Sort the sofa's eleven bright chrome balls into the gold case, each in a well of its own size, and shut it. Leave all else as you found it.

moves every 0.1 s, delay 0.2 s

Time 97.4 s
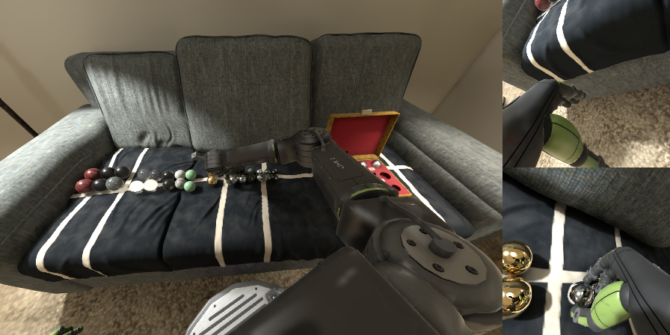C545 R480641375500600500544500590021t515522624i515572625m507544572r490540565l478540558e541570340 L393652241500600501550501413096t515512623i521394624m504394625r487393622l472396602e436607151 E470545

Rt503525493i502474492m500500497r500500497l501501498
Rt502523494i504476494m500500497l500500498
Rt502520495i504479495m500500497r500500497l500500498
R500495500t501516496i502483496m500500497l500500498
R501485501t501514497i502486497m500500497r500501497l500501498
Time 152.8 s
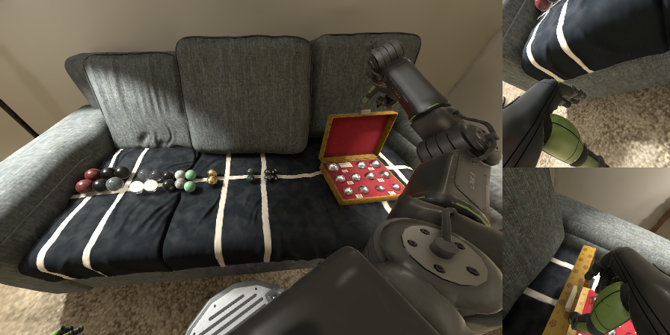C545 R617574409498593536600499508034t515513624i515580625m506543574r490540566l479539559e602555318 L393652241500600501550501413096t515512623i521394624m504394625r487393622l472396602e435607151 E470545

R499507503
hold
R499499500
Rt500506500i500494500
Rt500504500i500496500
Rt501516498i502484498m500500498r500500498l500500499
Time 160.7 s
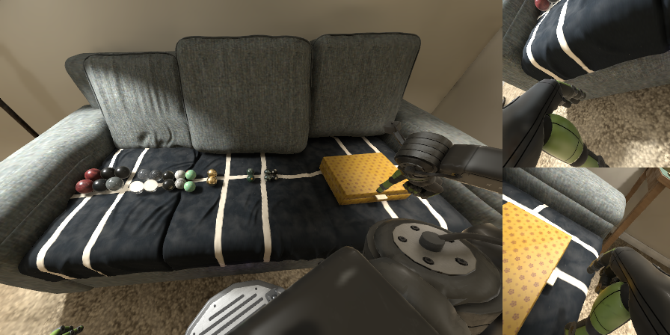C545 R609600329500598520600498508055t515499624i515594625m506544574r490540566l479539559e621536255 L393652242500600501550501413096t515512623i521394624m504394625r487393622l472396602e435607151 E470545

done
